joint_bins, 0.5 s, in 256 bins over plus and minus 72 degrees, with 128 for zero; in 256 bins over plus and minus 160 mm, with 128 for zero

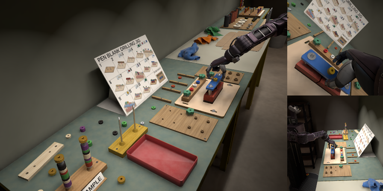R joints 103 33 -106 116 59 -64 76, 499 -23 99, 0 0 -100, 96 30 0, 51, tips 13 7 104, 20 70 105, 5 71 106, -8 34 55, -18 33 50. Torso joints 629. Base. Camera -35 866 588, 67 -54 -51, -65 -76 -5

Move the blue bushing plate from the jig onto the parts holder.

125 128 127 128 124 129 130 161 128 128 128 128 128 128 128 128 128 128 128 128 128 128 128 128 128 128 128
